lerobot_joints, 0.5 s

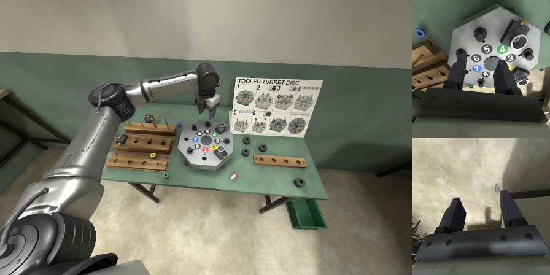R joints 107 89 -90 132 102 -103 6, 322 -411 264, 0 0 -100, 62 -79 0, 61. L joints 86 52 -81 87 87 -95 37, 579 346 189, 0 0 -100, 2 -100 0, 48. Torso joints 295. Base. Head 40 54. Camera 217 47 630, 46 38 -80, 64 -77 0
{"right_j1.pos": 107.5, "right_j2.pos": 89.4, "right_j3.pos": -89.8, "right_j4.pos": 132.0, "right_j5.pos": 102.2, "right_j6.pos": -102.8, "right_j7.pos": 6.0, "right_grip.pos": 64, "left_j1.pos": 85.8, "left_j2.pos": 51.5, "left_j3.pos": -81.3, "left_j4.pos": 87.4, "left_j5.pos": 87.2, "left_j6.pos": -95.2, "left_j7.pos": 36.9, "left_grip.pos": 51, "t1.pos": 295.1, "forward.pos": 0.0, "left.pos": 0.0, "turn_left.pos": 0.0, "pan.pos": 39.9, "tilt.pos": 53.5}

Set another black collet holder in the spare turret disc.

{"right_j1.pos": 107.5, "right_j2.pos": 89.4, "right_j3.pos": -89.8, "right_j4.pos": 132.0, "right_j5.pos": 102.2, "right_j6.pos": -102.9, "right_j7.pos": 6.0, "right_grip.pos": 64, "left_j1.pos": 82.6, "left_j2.pos": 67.2, "left_j3.pos": -81.4, "left_j4.pos": 90.1, "left_j5.pos": 87.0, "left_j6.pos": -91.7, "left_j7.pos": 42.9, "left_grip.pos": 51, "t1.pos": 294.6, "forward.pos": 0.0, "left.pos": 0.0, "turn_left.pos": 0.0, "pan.pos": 39.8, "tilt.pos": 53.6}
